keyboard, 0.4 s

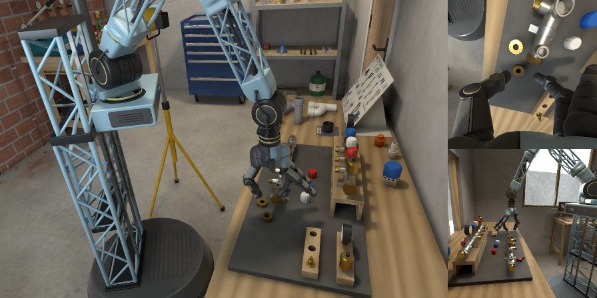R 99 622 786, 1 100 1, 100 -1 -1, 45, tips 0 -35 176, 30 122 160, 0 33 178, -30 125 157. Base. Camera 733, -3 51 86, 100 7 0

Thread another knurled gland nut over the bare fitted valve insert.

> a8 f30 s17 q3 index 0 1 -1
